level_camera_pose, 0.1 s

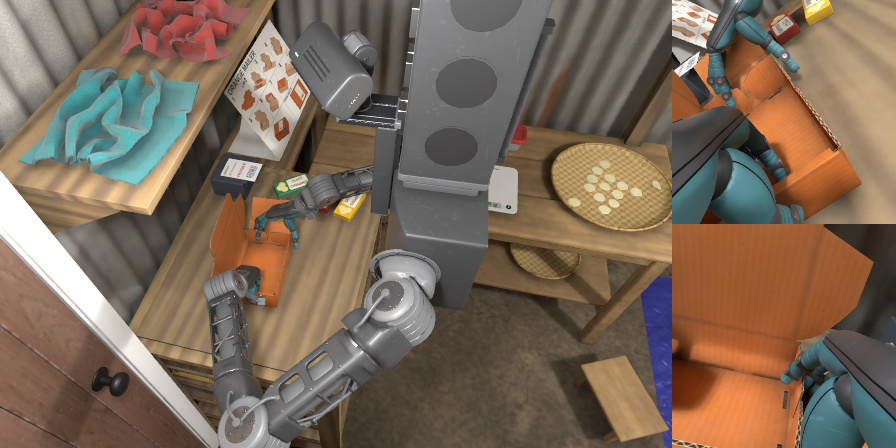R -197 1166 821, -22 91 -35, -95 -12 30, 96, tips 15 -18 119, 22 98 126, 2 104 125, -12 98 121. L -239 1164 636, -1 100 -5, -15 -5 -99, 9, tips 16 -32 124, 16 -69 125, 7 -44 68, -10 -41 60. Base. Camera 1216, -1 80 60, 100 2 0
R451791455478591465405488530096t500500500i500500500m500500500r500500500 L440791409499600495485495401009t500500500i500500500m500500500r500500500 B500500500

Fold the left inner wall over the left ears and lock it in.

R451792455478591465405489530096t500499499i498502499m502496501r499500500 L441791409499600496485495401000t502476491i503523493m500500503r500501503
